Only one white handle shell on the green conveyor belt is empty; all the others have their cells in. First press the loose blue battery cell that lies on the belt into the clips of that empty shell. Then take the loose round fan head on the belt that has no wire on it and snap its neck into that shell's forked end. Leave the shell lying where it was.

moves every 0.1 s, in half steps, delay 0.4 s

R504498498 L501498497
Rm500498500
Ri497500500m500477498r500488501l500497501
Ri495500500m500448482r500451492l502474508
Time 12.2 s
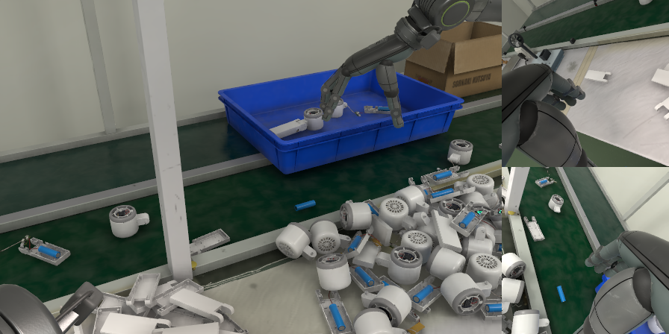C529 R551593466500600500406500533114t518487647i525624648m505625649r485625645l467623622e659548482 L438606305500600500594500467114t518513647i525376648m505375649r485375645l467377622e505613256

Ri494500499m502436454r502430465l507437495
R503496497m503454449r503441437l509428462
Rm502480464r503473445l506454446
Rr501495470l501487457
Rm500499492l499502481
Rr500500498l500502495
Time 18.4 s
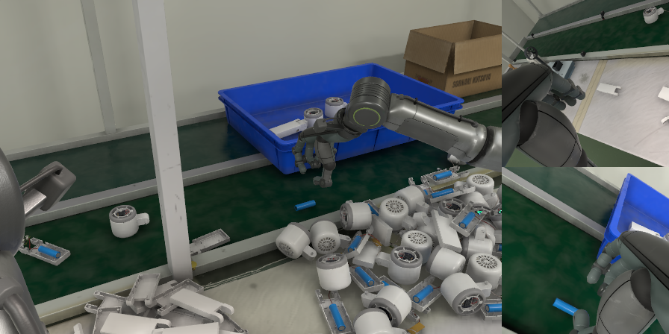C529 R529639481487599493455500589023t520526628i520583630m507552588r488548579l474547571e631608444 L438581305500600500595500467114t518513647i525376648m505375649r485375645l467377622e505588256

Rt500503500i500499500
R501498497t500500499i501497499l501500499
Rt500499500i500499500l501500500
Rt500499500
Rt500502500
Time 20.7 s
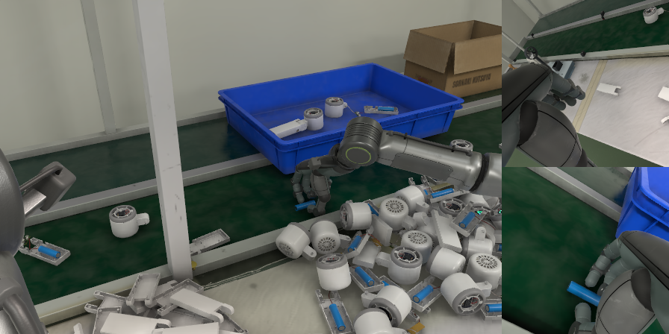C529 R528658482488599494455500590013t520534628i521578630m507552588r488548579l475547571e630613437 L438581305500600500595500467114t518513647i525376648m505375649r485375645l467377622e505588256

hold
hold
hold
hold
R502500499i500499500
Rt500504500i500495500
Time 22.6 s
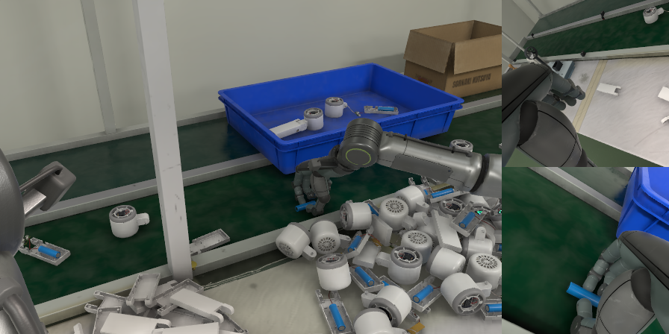C529 R528658482488599494456500590002t521540628i522570630m507552588r488548579l475547571e630613437 L438581305500600500594500467114t518513647i525376648m505375649r485375645l467377622e505588256

R501466497t500504499i500497499m500500496r500500497l501501497
R498458495501498502500m500500496r500500497l500500497
R477456484501496502500m500500496r500501497l500500497
R453458469500494500500
R420470451500492500500i501496499m500501497r500501498l500501498
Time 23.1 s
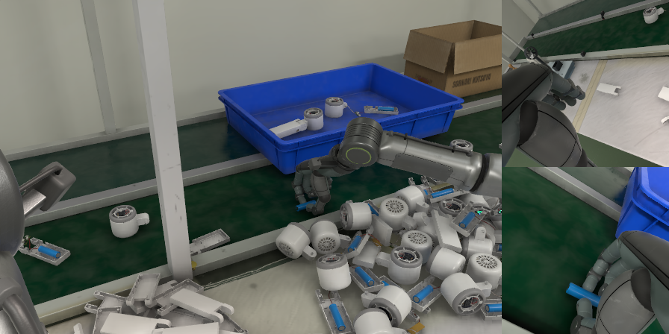C529 R528657482488599494456500590002t521540627i522568629m507552583r488548574l475547567e630613438 L438581305500600500595500467114t518513647i525376648m505375649r485375645l467377622e505588256

R398484436502492499500r499501498
R384494425502492499500
R381498422500492500500
R378498421500492500500i500496498r500501499l500501499
R379498423500492500500
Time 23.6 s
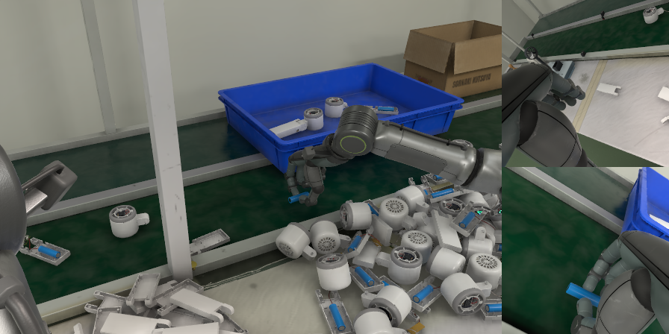C529 R520650477487599493452500588002t521540628i522568630m507552577r489549570l475548563e620613435 L438581305500600500595500467114t518513647i525376648m505375649r485375645l467377622e505588256

R379498423500492500500
R384498425501492502500
R397498433501494502500
R418498445501496502500
R449498466
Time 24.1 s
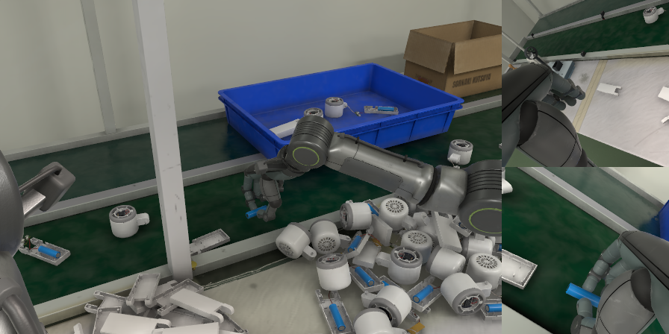C529 R495650462488599493447500585002t521540628i522568630m507553577r488550568l474549562e595613421 L438581305500600500594500467114t518513647i525376648m505375649r485375645l467377622e505588256

R476498482
hold
hold
hold
hold
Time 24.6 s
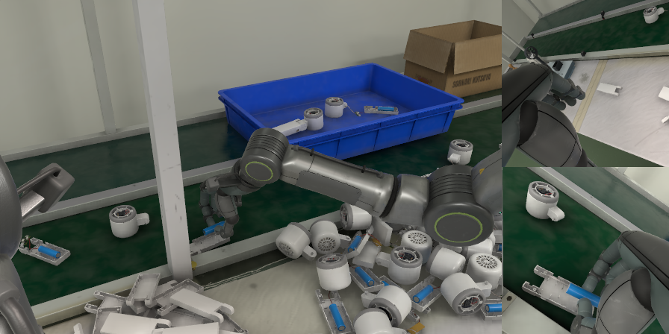C529 R477650451489599492444500583002t521540628i522568630m507553577r488550568l474549562e582610414 L438582305500600500595500467114t518513647i525376648m505375649r485375645l467377622e505588256

hold
hold
R503498503
hold
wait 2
R498514501500502500500
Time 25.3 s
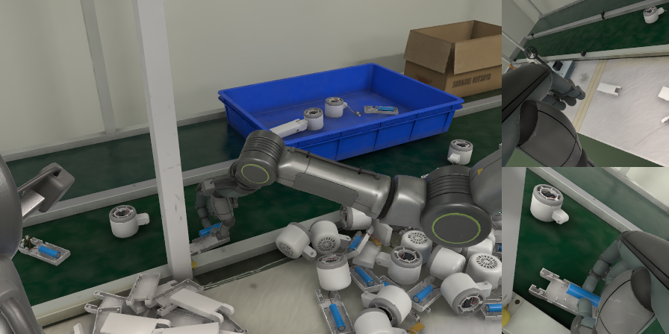C529 R476650450488599492444500583002t521540628i522568630m507553577r488550568l474549562e581610413 L438582305500600500595500467114t518513647i525376648m505375649r485375645l467377622e505588256

R497526503502504499500
R496532502
R498526501t501503499i501497499
R500514500500502500500t500501500i500499500
R502504499t500499500i500501500
R504500498
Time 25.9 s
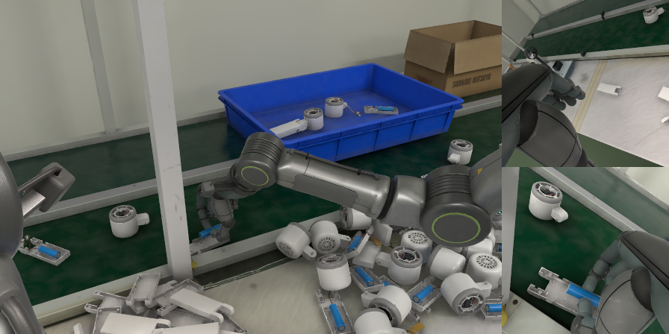C529 R475653451488599493445500584002t521540628i522568630m507553577r488550568l474549562e581609413 L438581305500600500595500467114t518513647i525376648m505375649r485375645l467377622e505588256

R504498498t500498500i500501499
R504496498
R504492498t500495500i500503499
R502490499t500495500
R502490499t500495500
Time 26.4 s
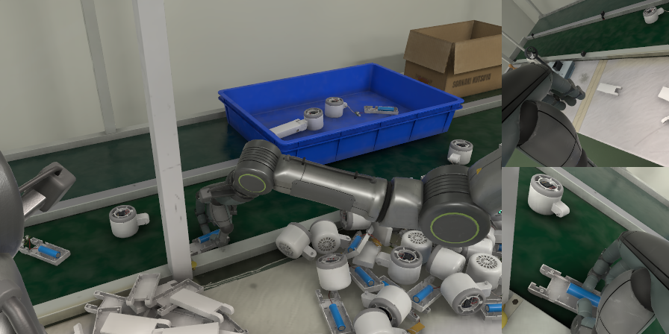C529 R475655451489599493446500584003t521540628i522569630m507553577r488550568l474549562e580609413 L438581305500600500594500467114t518513647i525376648m505375649r485375645l467377622e505588256

Rt500499500i499502500m500499503r500499502l500499502
R502494499t500502500m500499507r500499505l500500504
Rt500504500m500500507r500499504l501498506
Rm500500507l500500504
Rm500499504r500500502l500500502
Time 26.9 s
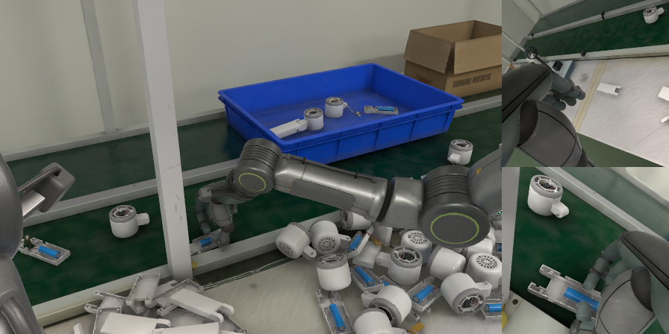C529 R475654451489599493446500584010t520535627i522572629m507553577r488550568l474549562e580609413 L438581305500600500595500467114t518513647i525376648m505375649r485375645l467377622e505588256

Rm500500503r500500502l500500502
R500494500500498500500m500501502r500500502
R500488500498494501500m500501502r500500502
R499486503498492501500t500502500i500497500r500499504l501499502
Rt500504500i501495500
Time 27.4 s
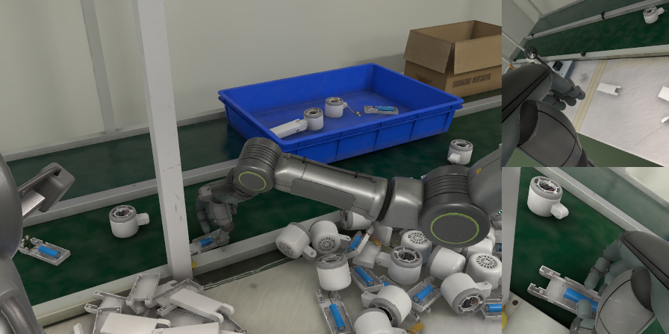C529 R475654451489599493446500584006t521538628i521574630m508551586r488549574l474548567e580609413 L438581305500600500595500467114t518513647i525376648m505375649r485375645l467377622e505588256

hold
Rt500503500i501495500
Rt500502500i500495500
Rt500502500i500495500
Rt500503500i500495500
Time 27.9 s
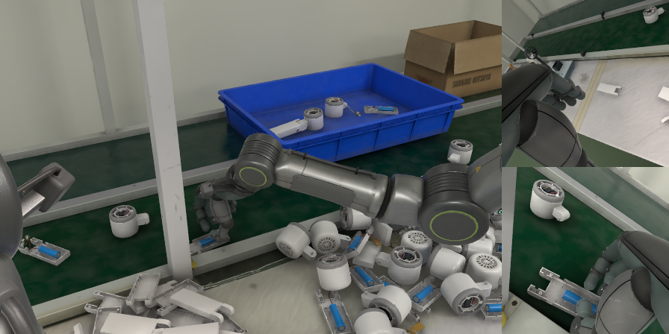C529 R475652451489599492443500582002t521541628i522571630m508552588r488548578l475547571e580609414 L438581305500600500594500467114t518513647i525376648m505375649r485375645l467377622e505588256

Rt500504501i501495500
hold
Rt500504500
R502502499t500500499
R502508499t501505497i501494497m500500499r500500499l500500499
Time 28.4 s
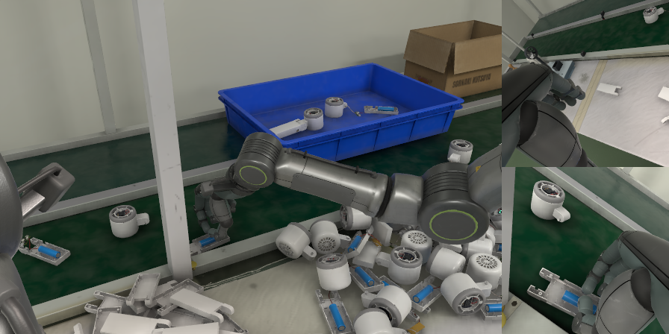C529 R475652451489599492443500582000t521545628i522564630m508552588r488548578l475547571e580609414 L438581305500600500595500467114t518513647i525376648m505375649r485375645l467377622e505588256

R504514498t500502498i500497498m500500496r500500496l501500497
R504514498
R501512497t500502499m500500496r500500496l501500497
R497508497m500500496r500501497l500501498
R496506495t501505499i501495498l500501498
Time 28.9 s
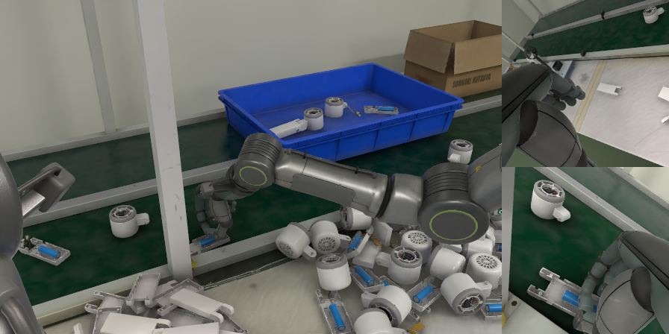C529 R475653451489599492443500582000t521547628i523561630m508552588r488548578l475547571e581609414 L438581305500600500595500467114t518513647i525376648m505375649r485375645l467377622e505588256

R496506495t502511495i502489494
R499506498t503517491i504484489m500500497r500501498l500501498
R504506500i503484489m500500496r500501497l500501497
R508508503r500501497
R511508504m500501497r500501497l500501497
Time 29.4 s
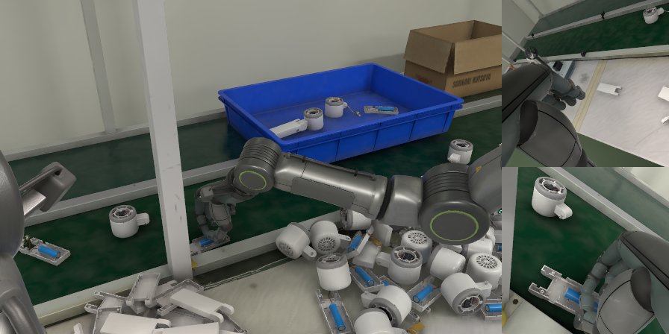C529 R474655451488599492443500582000t520548627i523561629m508552581r488548573l475548566e580609413 L438581305500600500594500467114t518513647i525376648m505375649r485375645l467377622e505588256

R510510502m500501497r499501497
R509512500
R505500498r499501498l500500499
R505478498
R504456498500500500500r500501499
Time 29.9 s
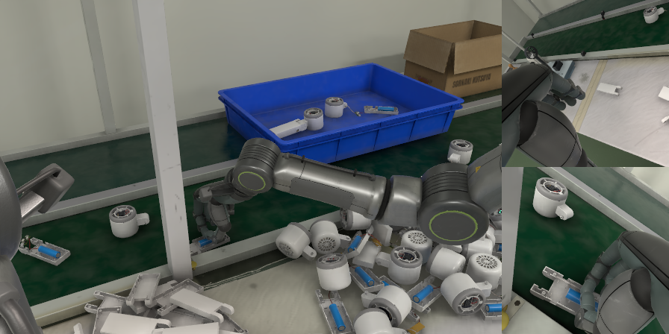C529 R474655451488599492443500582000t520549626i523560629m508553577r489550569l474549562e580609414 L438582305500600500595500467114t518513647i525376648m505375649r485375645l467377622e505588256

R502436499
R502440499
hold
hold
hold
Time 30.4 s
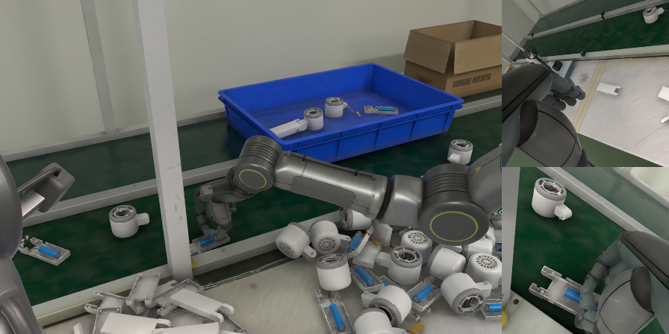C529 R475653451489599492443500582000t520549627i523560629m508553575r488551566l474550561e580609414 L438582305500600500594500467114t518513647i525376648m505375649r485375645l467377622e505588256

hold
Rt503514492i503486491m500501498r500501499l500501499
Rt502511494i502489493r500501498
R502500499t502506496i502494495m500500501r500500501l501499501
R502504499t501501499i501501499m500499504r500498507l501498504
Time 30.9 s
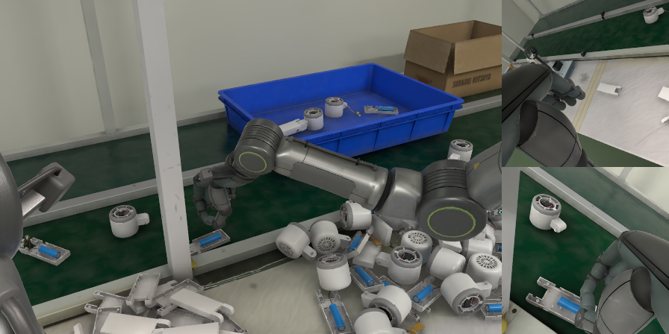C529 R475645451488599492443500582000t520549627i523560629m508553575r488551566l474550561e580608415 L438581305500600500595500467114t518513647i525376648m505375649r485375645l467377622e505588256

R503506497t500493501i499509501m500499509r500497511l501497506
R503508497t500494501i498508501m500499508r500498506l501498509
R503508497t500492501i499508501m499500507r500500502
R502508499t500496501i499504501m499500507r500500502l501499505
R502508499t500495500i499505500m500499505r500499503
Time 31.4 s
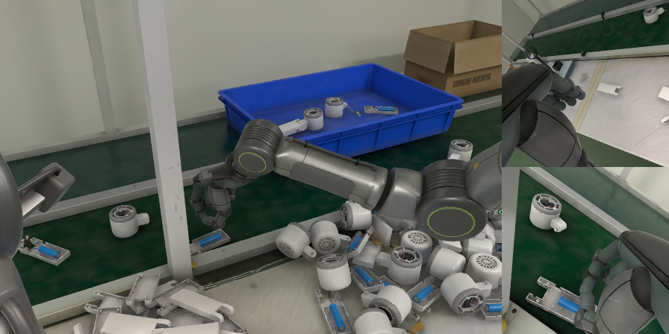C529 R475646451488599492443500582000t520548626i525562629m508553576r488550570l474549563e580608415 L438581305500600500595500467114t518513647i525376648m505375649r485375645l467377622e505588256

R504508498t500498500i499502500r500499503
R504508498t500496500i499504499m500500501r500500502
R504508498t500498501i499502500
R504508498t500495501i499505500r500500501
R503508497t500498500i499502500
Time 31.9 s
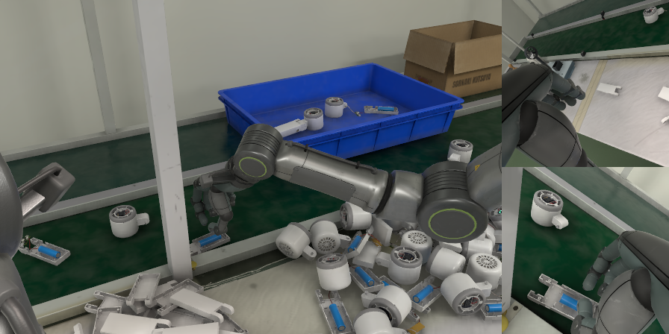C529 R475648451488599492443500582006t520539627i522573630m508552588r488548577l475546571e580608414 L438581305500600500595500467114t518513647i525376648m505375649r485375645l467377622e505588256

R501506497t500495500i499505500
R502506499t500498500i499502500
R502506499t500495500i499505500
R504508498t500498500i500502500
R504508498t500495500i500504500
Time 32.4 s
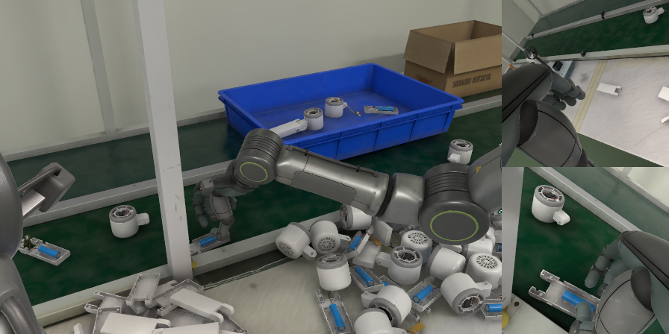C529 R475650450488599492443500582013t520534628i521578630m507552589r488548578l475546571e581609414 L438581305500600500595500467114t518513647i525376648m505375649r485375645l467377622e505588256

R504510498t500498500i500501500
R504514498t499495500i499504500
R502520499t499494500i499506499
R502526499
R502530499
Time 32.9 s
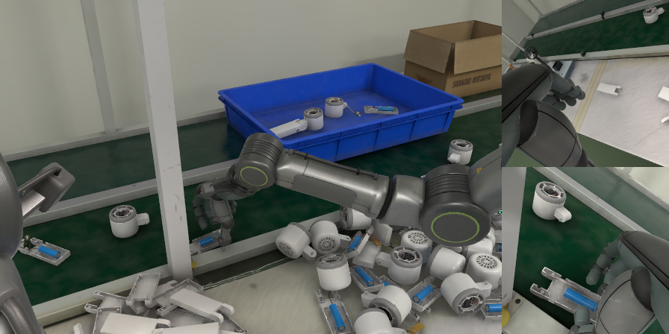C529 R475652450488599492443500582021t520529628i520583630m507552589r488548578l475546571e581609413 L438581305500600500595500467114t518513647i525376648m505375649r485375645l467377622e505588256

R504530498
Rt501500502i500498501
Rt501504502i501495500
Rt502507502i501491500
R504528500504502500500t502510502i501490500
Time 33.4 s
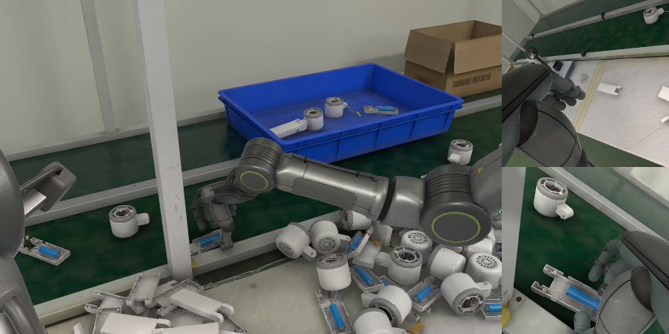C529 R475654450488599491443501582028t519524626i519589629m507552589r488548578l475546571e580609413 L438581304500600500594500467114t518513647i525376648m505375649r485375645l467377622e505588256

Rt502510502i501495500
Rt502509502i501495500
Rt500498501i500498499l500500499
Rt500499500i500496499m500500497r500500498l500501498
Rt501502499i501494498m500500496r500500496l501500497
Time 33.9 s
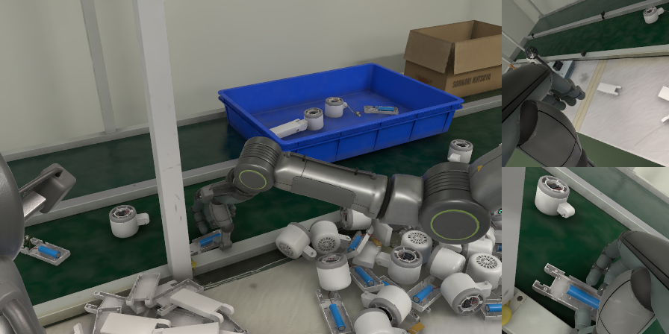C529 R475655450489599490443502582017t519530627i521579630m507552588r488548578l475546571e580608414 L438581304500600500595500467114t518513647i525376648m505375649r485375645l467377622e505588256

R508526498t501504500i501494498m500500496l501501497
Rt501504500i501495498m500500496r500500496l501501497
Rt500504500i500497499m500500496r500500497l501500497
Ri500498500m500500496r500500497l500500497
Rt500503501m500500496r500501497l500500497
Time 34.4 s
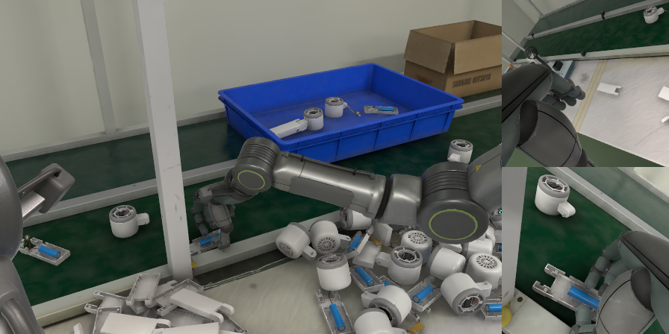C529 R475655450490599490443502582011t520533626i522572628m507552584r488548575l475547568e579608413 L438581304500600500595500467114t518513647i525376648m505375649r485375645l467377622e505588256

Rt500500502i499505503m500500508r499501505l500500505
R507516501t500499503m500500509l500499506
R507508501t500498503i499506502
R506500499i500502500r500500502
R506490499r500500501
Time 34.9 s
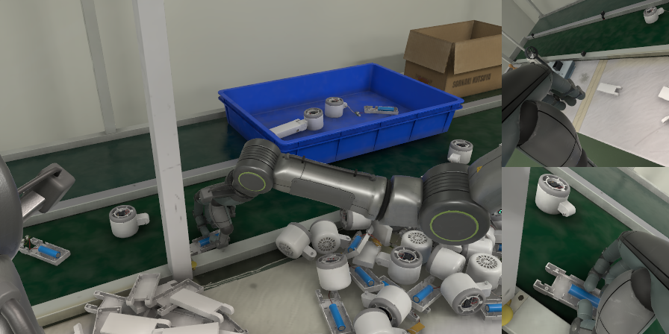C529 R475655450489599491443502582005t521538626i522570628m507552581r488548572l475547565e580609413 L438581305500600500595500467114t518513647i525376648m505375649r485375645l467377622e505588256

R505478498t499498502i500499500
R505468498r500500501
R504470498t499500500
Rt500501499
hold
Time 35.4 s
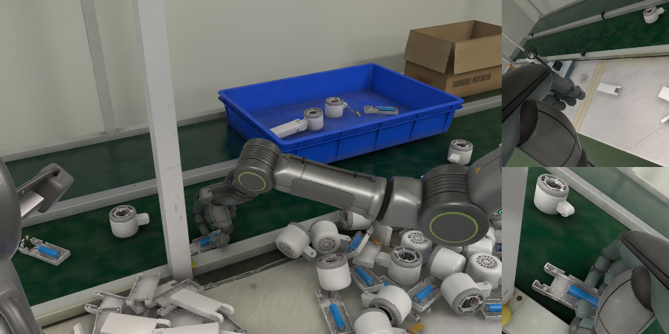C529 R475655450489599492443501582010t521536629i521576630m507552588r488548578l475546571e580609413 L438582305500600500595500467114t518513647i525376648m505375649r485375645l467377622e505588256

Rt500501499
hold
hold
R502484499t500497500i500502500
R502472499t500498500
R500460500t500495500i499504500
